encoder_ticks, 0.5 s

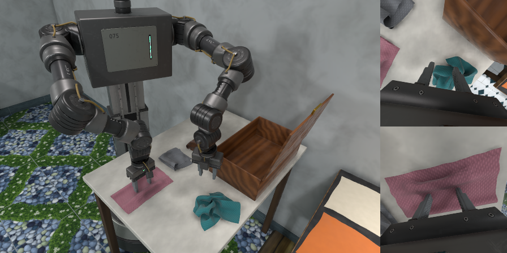R joints 76 4 -126 95 -54 -17 -20, 402 -74 18, 0 0 -100, 36 -93 0, 58. L joints 88 10 -121 80 -66 3 114, 535 161 111, -5 12 -99, 73 68 5, 45. Torso joints 862. Base. Camera 1117 -230 822, -73 38 -57, 44 90 4
2917,2091,612,3132,1430,1856,1816,58,3045,2162,667,2959,1301,2085,3347,45,862,0,0,2048

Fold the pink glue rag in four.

2910,2090,610,3122,1435,1855,1809,48,3045,2162,667,2958,1301,2085,3347,45,861,0,0,2048
